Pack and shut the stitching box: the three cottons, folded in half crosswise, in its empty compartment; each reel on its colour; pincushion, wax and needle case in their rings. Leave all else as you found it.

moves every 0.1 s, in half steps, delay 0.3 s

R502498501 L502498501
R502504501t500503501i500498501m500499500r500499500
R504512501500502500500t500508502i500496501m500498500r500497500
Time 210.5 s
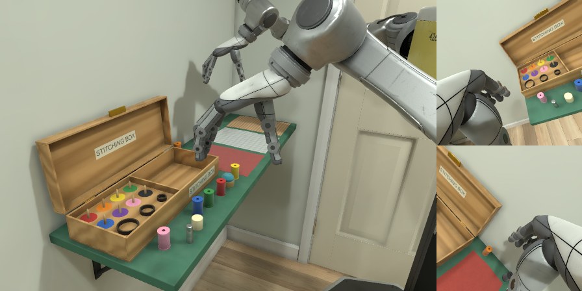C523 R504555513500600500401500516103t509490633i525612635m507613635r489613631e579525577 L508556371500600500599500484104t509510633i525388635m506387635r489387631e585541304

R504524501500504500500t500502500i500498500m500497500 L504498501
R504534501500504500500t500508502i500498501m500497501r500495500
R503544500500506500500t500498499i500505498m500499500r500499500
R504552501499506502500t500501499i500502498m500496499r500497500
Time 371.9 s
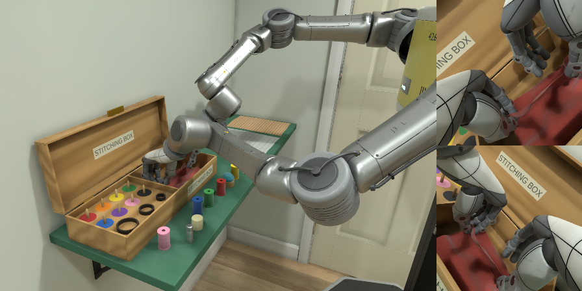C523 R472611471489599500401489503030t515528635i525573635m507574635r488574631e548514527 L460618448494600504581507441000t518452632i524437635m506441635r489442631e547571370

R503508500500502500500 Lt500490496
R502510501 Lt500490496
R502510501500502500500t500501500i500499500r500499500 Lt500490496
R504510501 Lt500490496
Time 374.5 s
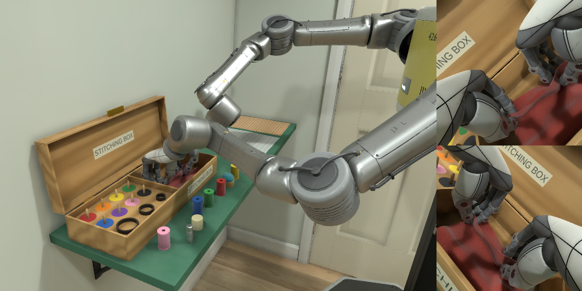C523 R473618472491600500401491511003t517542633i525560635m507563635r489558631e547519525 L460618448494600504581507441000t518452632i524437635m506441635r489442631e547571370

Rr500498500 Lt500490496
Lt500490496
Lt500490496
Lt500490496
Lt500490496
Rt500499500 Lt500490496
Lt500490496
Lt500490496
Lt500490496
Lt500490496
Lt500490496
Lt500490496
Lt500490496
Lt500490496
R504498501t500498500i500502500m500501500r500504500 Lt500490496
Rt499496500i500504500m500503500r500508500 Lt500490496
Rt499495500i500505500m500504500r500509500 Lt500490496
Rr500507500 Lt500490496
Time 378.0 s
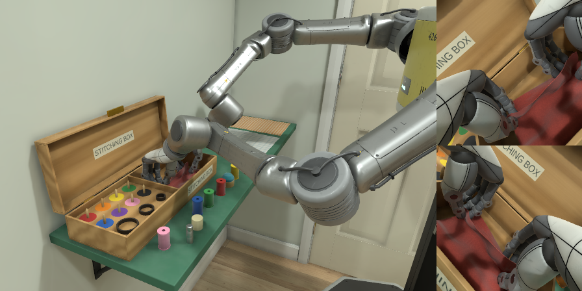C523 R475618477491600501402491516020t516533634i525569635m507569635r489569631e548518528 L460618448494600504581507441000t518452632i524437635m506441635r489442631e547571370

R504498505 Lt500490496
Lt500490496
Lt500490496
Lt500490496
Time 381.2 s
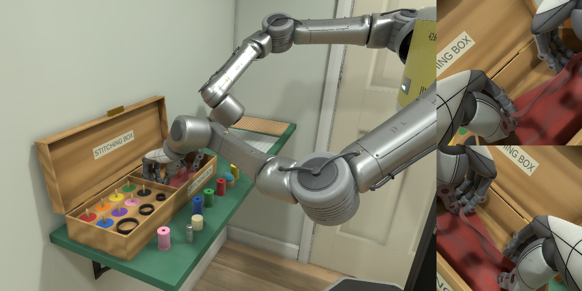C523 R475618479491600501402491517016t516535634i525567635m507567635r489566631e548517529 L460618448494600504581507441000t518452632i524437635m506441635r489442631e547571370

Rt498491503i501505502m500501501r500500499 Lt500490496
Rt498490504i501503503m500500502r500501500 Lt500490496
Rt498494502i500504501m500502501r500499500 Lt500490496
Rt500508498i499496499m500498500r500497500 Lt500490496
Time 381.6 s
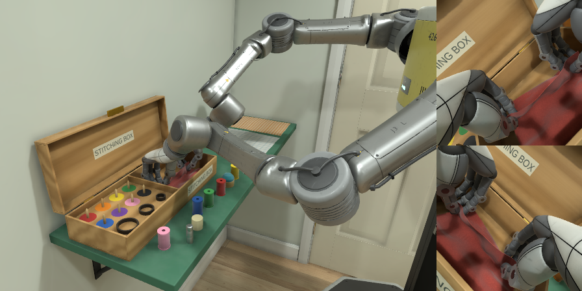C523 R475618479491600501402491517002t518545631i524563633m507565634r489564631e548517529 L460618448494600504581507441000t518452632i524437635m506441635r489442631e547571370

Rt500499500i500499500m500499500r500501500 Lt500490496
Rt499500500m499500500r500499500 Lt500490496
R503498500t500505498i500498499m500499499r500498500 Lt500490496
Rt500500501i500498500m500497500r500498500 Lt500490496
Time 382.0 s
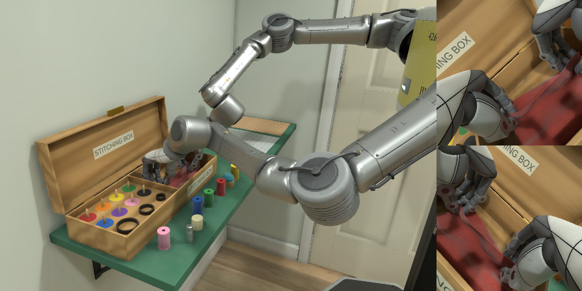C523 R475618479491600501402491517006t517542633i524564635m507564635r489563631e548517529 L460618448494600504581507441000t518452632i524437635m506441635r489442631e547571370

Rt499497501i500500501m500501500r500498500 Lt500490496
Rt500502500i500497500m500499500 Lt500490496
R504498501t501512496i499492497m500497499r500497500 Lt500490496
Rt501515495i499491497m500495499r500498500 Lt500490496
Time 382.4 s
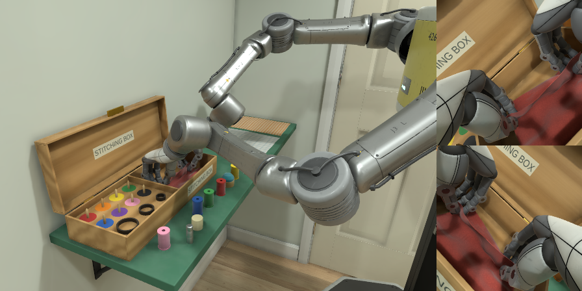C523 R475618478491600501402491517006t517541634i525563635m506563635r489561631e548517529 L460618448494600504581507441000t518452632i524437635m506441635r489442631e547571370

Rt499495502i501502501m500500501r500502500 Lt500490496
Rt499497501i500501500r500501500 Lt500490496
Rt500504499i499496499m500499500r500498500 Lt500490496
R503498500t501513495i499493497m500496498 Lt500490496
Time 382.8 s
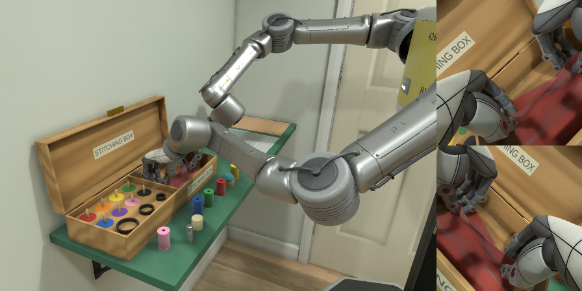C523 R476618478491600501402491517000t518545633i525560635m506561634r489559631e548517529 L460618448494600504581507441000t518452632i524437635m506441635r489442631e547571370

Rt501513495i499493498 Lt500490496
Rt501512496r500499500 Lt500490496
Rt501511496 Lt500490496
Rt501511496i499492497r500499500 Lt500490496
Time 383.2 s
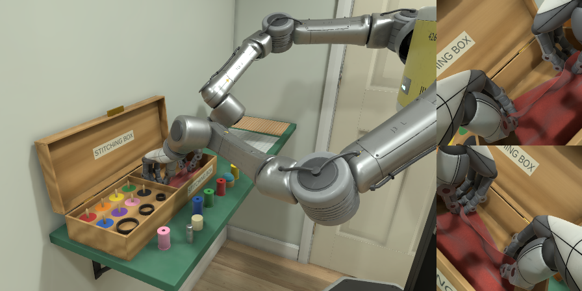C523 R476618478491600501402491517000t518546632i525559634m506559634r489557631e548517529 L460618448494600504581507441000t518452632i524437635m506441635r489442631e547571370

Rt501511496 Lt500490496
Rt501511496 Lt500490496
Rt501511496m500497500 Lt500490496
Rt501511496 Lt500490496
Rt501511495i498491497m500497499r500499500 Lt500490496
Rt501512496 Lt500490496
Rt501512496 Lt500490496
Rt501512496 Lt500490496
Rt501512495i498490497m500496499r500499500 Lt500490496
R504494501500502500500t501512495 L503494500t500490496
R503490502t501513495i498489496r500499500 L506490499t500490496
R502484501502504501500t501513495m499496498r500499500 L506482499500502503500t500490496
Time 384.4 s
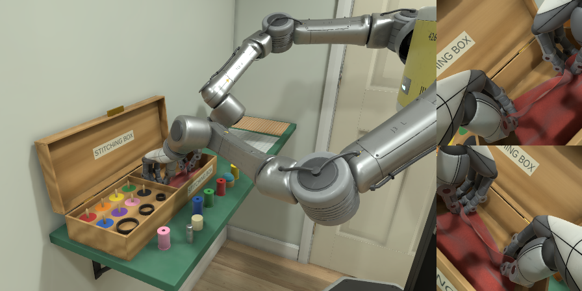C523 R476618478491600501402491517000t518547633i525560636m507559635r489555631e548517529 L460618448494600504581507441000t518452632i524437635m506441635r489442631e547571370

R503476502500506503500t501513495 L508476499502502504500t500490496
R504470501500506503500t501514495 L510470497503502502500t500490496
R506468502500504503500t501514495 L510466497503502502500t500490496
R508466499500504503500t501513494 L510462497502500504500t500490496
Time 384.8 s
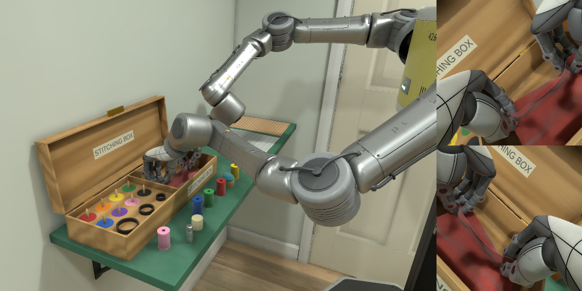C523 R476615479490600502403490520000t518547633i525559636m506558635r489554631e548515529 L460615448493600505580508440000t518452632i524437635m506441635r489442631e547571368

R508464499502502504500t501513494i498489496 L511462498502500504500t500490496
R508468499t501513495 L511466498503500502500t500490496
R508474499500500503500t501514495 L508472499503500502500t500490496
R507480500t501514495 L506480499t500490496
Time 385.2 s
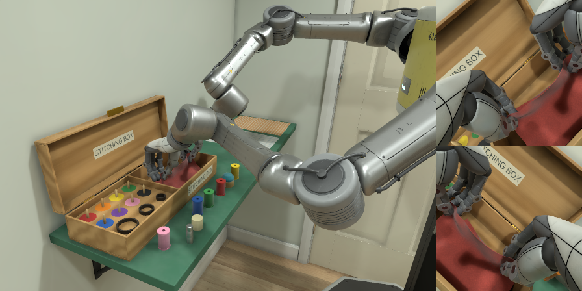C523 R477609478488599503403488523000t518547633i525559636m506558635r489554631e548510530 L462607447490599507579512440000t518452632i524437635m506441635r489442631e547570364

R506486499t501513495 L506484499t500490496
R504492501t501513495r500499500 Lt500490496
Rt501513495 Lt500490496
Rt501513495 Lt500490496
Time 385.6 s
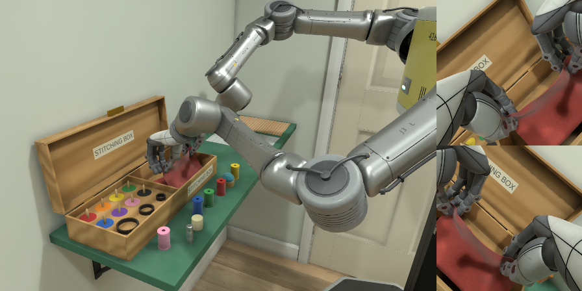C523 R478604478487599503404486522000t518548633i525560636m506558635r489554631e549507531 L463603447489599508579513440000t518452632i524437635m506441635r489442631e547569363

R503498500t501513495 Lt500490496
Rt501513495 Lt500490496
R502492501t501513495 L502492501t500490496
R502484501502500501500t501513495 L502484501t500490496
R500474503t501513495 L500474503500500503500t500490496
R498464503t501513495 L499464504t500490496
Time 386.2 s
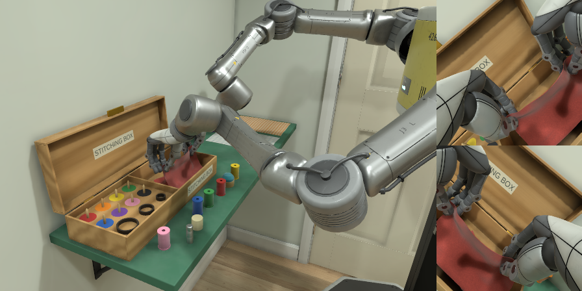C523 R478604478487599503404486523000t518548633i525560636m506558635r489553631e549507531 L463602447489599508579513440000t518452632i524437635m506441635r489442631e547569363

R498456503499500502500t501513495 L498454503t500490496
R498450503t501513495 L496448505t500490496
R496444505t501513495 L496444505502500501500t500490496
R495444506502500501500t501513495 L494442505t500490496
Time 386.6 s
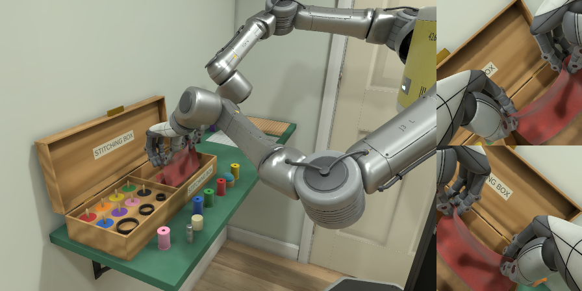C523 R477597479486599503404485523000t518548633i525560636m506558635r489553631e550502532 L462596447488599508579515441000t518452632i524437635m506441635r489442631e545566362

R491446508t501513495 L491446506t500490496
R487448507t501513495 L486446509t500490496
R482448511499500502500t501513495 L484448511502500501500t500490496
R480448513t501513495 L480448513t500490496
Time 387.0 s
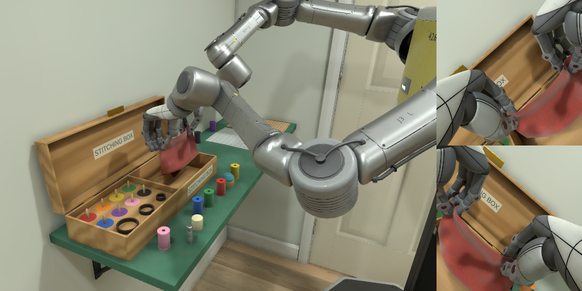C523 R475586480485599504404485522000t518548633i525560636m506558635r489553631e551495534 L460584448488599509579515441000t518452632i524437635m506441635r489442631e542561363

R480450513500500503500t501513495 L479450511t500490496
R479450511t501513495 L479448511t500490496
R479450511t501513495 L480450513500500503500t500490496
R480450510t501513495 L482450511t500490496e480462520
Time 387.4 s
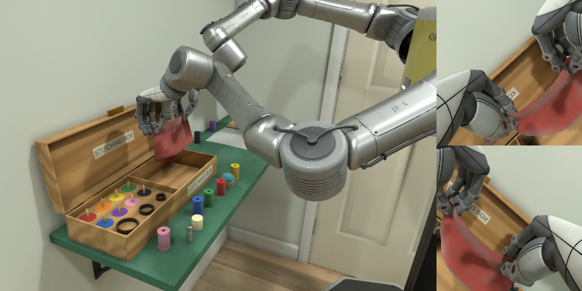C523 R471575482484599504404483522000t518548633i525560636m506558635r489553631e553490536 L456574451487599510579516441000t518452632i524437635m506441635r489442631e538554367

R484452508t501513495 L483452509t500490496
R490460507t501513495 L488458506t500490496
R492470507500500503500t501513495 L494468505t500490496
R496478505t501513495 L496478505t500490496
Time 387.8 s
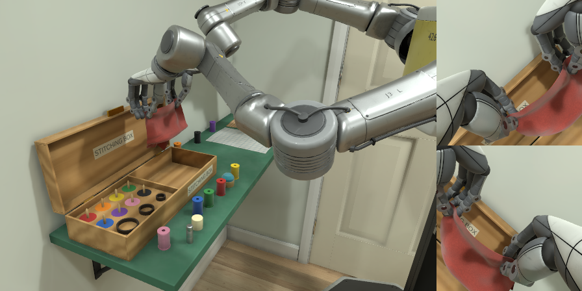C523 R466565484484599504404483522000t518548633i525560636m506558635r489553631e554486537 L451564453486599510579517441000t518452632i524437635m506441635r489442631e534547370

R499486502t501513495 L499486502t500490496
Rt501513495 Lt500490496
Rt501513495 Lt500490496
Rt501513495 Lt500490496
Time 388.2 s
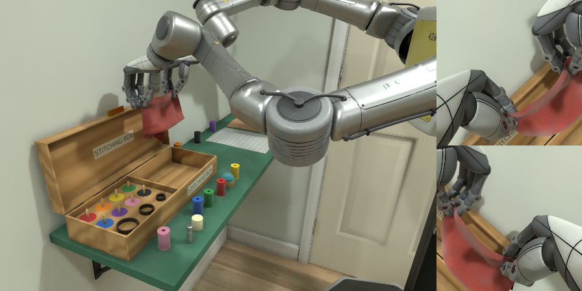C523 R464560485483598504404482522000t518548633i525560636m506558635r489553631e555484537 L449559454486599510579517441000t518452632i524437635m506441635r489442631e532544372

Rt501513495 Lt500490496
Rt501513495 Lt500490496
Rt501513495 Lt500490496
Rt501513495 Lt500490496
Rt501513495 Lt500490496
Rt501513495 Lt500490496
Rt501513495 Lt500490496
Rt501513495 Lt500490496
Rt501513495 Lt500490496
Rt501513495 Lt500490496
Rt501513495 Lt500490496
Rt501513495 Lt500490496
Rt501513495 Lt500490496
Rt501513495 Lt500490496
Rt501513495 Lt500490496
Rt501513495 Lt500490496
Rt501513495 Lt500490496
Rt501513495 Lt500490496
Rt501513495 Lt500490496
Rt501513495 Lt500490496
Rt501513495 Lt500490496
Rt501513495 Lt500490496
Rt501513495 Lt500490496
Rt501513495 Lt500490496
Rt501513495 Lt500490496
Rt501513495 Lt500490496
Rt501513495 Lt500490496
Rt501513495 Lt500490496
Rt501513495 Lt500490496
Rt501513495 Lt500490496
Rt501513495 Lt500490496
Rt501513495 Lt500490496
Rt501513495 Lt500490496
Rt501513495 Lt500490496
Rt501513495 Lt500490496
R504502501t501513495 L504502501t500490496
R506508499t501513495 L506508499t500490496
R510518497t501513495 L510518497t500490496
R512528494t501513495 L512526494t500490496
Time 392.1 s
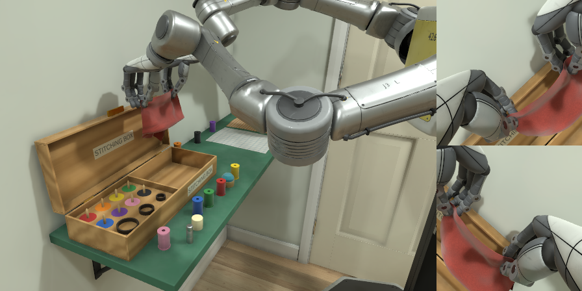C523 R464560485483598504404482522000t518548633i525560636m506558635r489553631e555485537 L449559454486599510579517441000t518452632i524437635m506441635r489442631e532544371

R516536492t501513495 L515534494t500490496
R516540492t501513495 L516540492t500490496
R519542492t501513495 L519542492t500490496
R520542490t501513495 L522542491t500490496
